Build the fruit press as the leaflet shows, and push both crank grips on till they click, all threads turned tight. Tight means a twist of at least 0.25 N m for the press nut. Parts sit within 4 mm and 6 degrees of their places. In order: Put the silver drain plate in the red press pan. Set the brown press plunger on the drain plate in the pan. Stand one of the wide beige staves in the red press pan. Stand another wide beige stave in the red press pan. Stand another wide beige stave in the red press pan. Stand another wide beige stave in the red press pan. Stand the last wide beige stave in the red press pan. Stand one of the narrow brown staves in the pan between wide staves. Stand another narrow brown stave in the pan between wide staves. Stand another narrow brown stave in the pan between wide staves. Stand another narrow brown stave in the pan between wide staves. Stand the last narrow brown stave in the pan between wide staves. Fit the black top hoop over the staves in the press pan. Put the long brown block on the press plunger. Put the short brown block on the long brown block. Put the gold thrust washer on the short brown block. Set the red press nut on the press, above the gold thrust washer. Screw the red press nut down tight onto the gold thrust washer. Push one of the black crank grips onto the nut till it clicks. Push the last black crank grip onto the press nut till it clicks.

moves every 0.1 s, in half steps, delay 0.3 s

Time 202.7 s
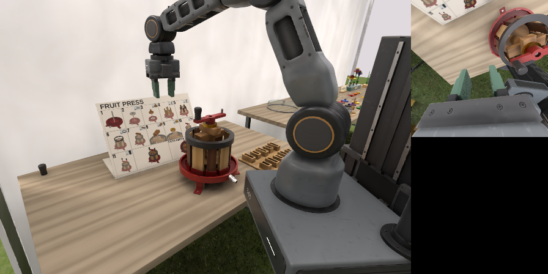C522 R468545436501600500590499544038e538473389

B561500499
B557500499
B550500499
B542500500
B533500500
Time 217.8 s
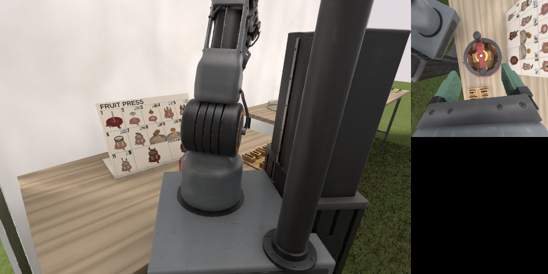C522 R521531459458582461434501575080e520473398

done
